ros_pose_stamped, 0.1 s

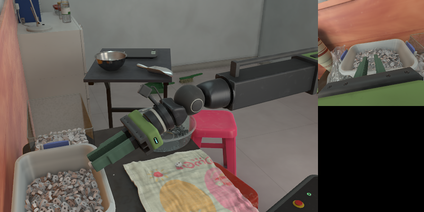R 294 984 165, 23 90 -38, 97 -24 2, 22. Camera -264 1291 593, 68 -60 -43, -66 -75 0
pose: {position: {x: 0.2944, y: 0.9837, z: 0.1654}, orientation: {x: -0.651, y: -0.516, z: -0.443, w: 0.337}}
gripper: {position: 0.0224}

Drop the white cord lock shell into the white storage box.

pose: {position: {x: 0.3142, y: 1.0277, z: 0.1576}, orientation: {x: -0.663, y: -0.517, z: -0.431, w: 0.328}}
gripper: {position: 0.0187}
